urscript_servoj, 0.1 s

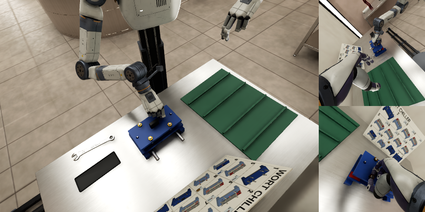R joints 15 30 -38 119 15 -77 31, 474 -119 86, 0 0 -100, 96 27 0, 5, tips 18 32 106, 18 61 109, 7 45 63, -10 41 57, -22 41 51. L joints 107 83 -95 129 114 -64 -25, 388 243 347, 0 0 -100, -37 93 0, 70, tips 15 -5 125, 24 -89 125, 6 -89 125, -10 -40 66, -22 -40 59. Torso joints 839. Base. Camera 898 -171 745, -57 9 -82, 29 95 -10
servoj([0.2585, 0.5184, -0.6551, 2.0710, 0.2637, -1.3439, 0.5489]) # right
rq_move(241) # right
set_thumb([0.018, 0.032, 0.106]) # right
set_index([0.018, 0.061, 0.109]) # right
set_middle([0.007, 0.045, 0.063]) # right
set_ring([-0.010, 0.041, 0.057]) # right
set_little([-0.022, 0.041, 0.051]) # right
servoj([1.8598, 1.4481, -1.6523, 2.2436, 1.9830, -1.1119, -0.4310]) # left
rq_move(70) # left
set_thumb([0.015, -0.005, 0.125]) # left
set_index([0.024, -0.089, 0.125]) # left
set_middle([0.006, -0.089, 0.125]) # left
set_ring([-0.010, -0.040, 0.066]) # left
set_little([-0.022, -0.040, 0.059]) # left
set_torso([0.839])
set_base([0.000, 0.000, 0.0000])

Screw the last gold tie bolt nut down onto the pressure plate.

servoj([0.3377, 0.6261, -0.6931, 2.0192, 0.5649, -1.1879, 0.2365]) # right
rq_move(229) # right
set_thumb([0.018, 0.028, 0.106]) # right
set_index([0.018, 0.065, 0.109]) # right
set_middle([0.007, 0.044, 0.064]) # right
set_ring([-0.009, 0.040, 0.057]) # right
set_little([-0.022, 0.040, 0.051]) # right
servoj([1.8588, 1.4447, -1.6530, 2.2412, 1.9821, -1.1108, -0.4303]) # left
rq_move(68) # left
set_index([0.024, -0.090, 0.125]) # left
set_middle([0.006, -0.090, 0.125]) # left
set_base([0.000, 0.000, 0.0002])
